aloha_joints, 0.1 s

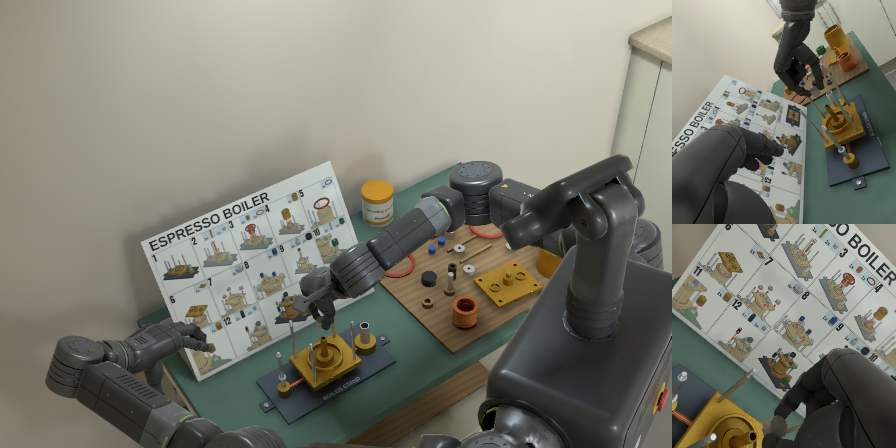R joints 77 23 -82 106 40 -101 95, 492 -57 159, -1 0 -100, 94 -33 0, 6, tips 16 32 124, 16 61 125, 7 45 63, -10 43 55, -22 42 51. L joints 77 22 -42 31 101 -99 -87, 597 196 208, -4 -28 -96, 10 95 -28, 96, tips 15 12 123, 21 -106 124, 4 -106 125, -13 -107 122, -28 -104 102. Torso joints 291. Base. Camera -147 727 1281, 45 -60 -66, -83 -56 -6
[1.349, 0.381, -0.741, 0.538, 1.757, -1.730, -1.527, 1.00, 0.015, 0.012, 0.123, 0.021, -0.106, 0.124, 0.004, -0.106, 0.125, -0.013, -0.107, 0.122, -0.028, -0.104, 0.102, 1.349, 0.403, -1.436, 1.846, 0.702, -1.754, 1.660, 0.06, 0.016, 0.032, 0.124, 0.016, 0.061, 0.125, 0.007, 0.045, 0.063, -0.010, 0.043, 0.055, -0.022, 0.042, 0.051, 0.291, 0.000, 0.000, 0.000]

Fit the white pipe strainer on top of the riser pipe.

[1.348, 0.381, -0.740, 0.539, 1.757, -1.730, -1.526, 1.00, 0.015, 0.012, 0.123, 0.021, -0.106, 0.124, 0.004, -0.106, 0.125, -0.013, -0.107, 0.122, -0.028, -0.104, 0.102, 1.313, 0.397, -1.468, 1.828, 0.658, -1.715, 1.679, 0.00, 0.016, 0.038, 0.122, 0.017, 0.054, 0.123, 0.007, 0.045, 0.063, -0.010, 0.043, 0.055, -0.021, 0.042, 0.051, 0.291, 0.000, 0.000, 0.000]
